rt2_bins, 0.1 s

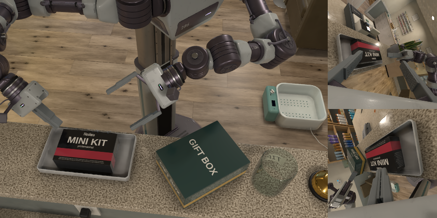R 189 -560 95, 66 30 -69, -51 -50 -70, 0. L 282 -410 153, -19 -94 -29, -71 -8 70, 104. Camera 718 -614 799, -46 36 -81, 62 78 -1

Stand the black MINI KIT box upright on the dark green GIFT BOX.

0 125 123 123 130 129 125 255 126 122 124 128 130 127 0
